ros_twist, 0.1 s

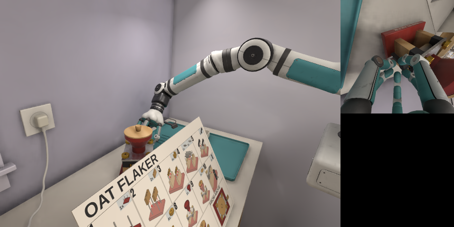R 702 284 861, -20 66 -73, 30 75 59, 21, tips 0 -18 145, 19 -11 145, 9 18 146, -10 14 144, -17 -5 144. Base. Camera 166 722 1259, 62 -70 -36, -73 -68 4

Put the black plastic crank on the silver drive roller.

twist: {linear: {x: -0.003, y: 0.003, z: 0.001}, angular: {x: 0.00, y: 0.00, z: 0.00}}
gripper: {position: 0.018}
thumb: {thumb_x: 0.000, thumb_y: 0.000, thumb_z: 0.000}
index: {index_x: -0.002, index_y: -0.010, index_z: 0.002}
middle: {middle_x: -0.007, middle_y: 0.013, middle_z: -0.008}
ring: {ring_x: 0.000, ring_y: 0.000, ring_z: 0.000}
little: {little_x: 0.000, little_y: 0.000, little_z: 0.000}
cmd_vel: {linear: {x: 0.000, y: 0.000}, angular: {z: 0.00}}
